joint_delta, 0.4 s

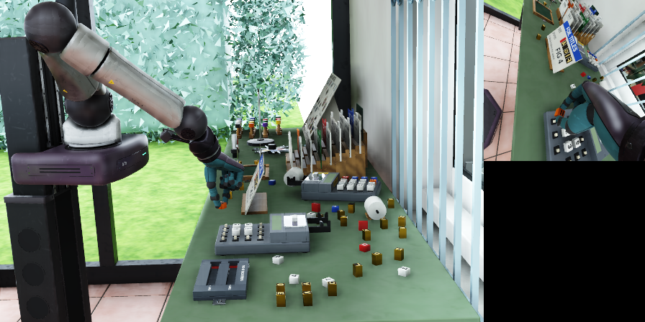R joints 73 58 62 125 -31 25 -66, 390 -6 93, 0 -1 -100, 38 93 -1, 6, tips 15 30 124, 16 58 125, 6 45 63, -10 42 56, -22 42 51. Torso joints 719. Base. Camera 828 -1436 501, -25 95 -21, 97 25 -5

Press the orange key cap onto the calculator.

R497630547303465849215494t501511497i502489496m500500500r500500500l501499500 B500500500
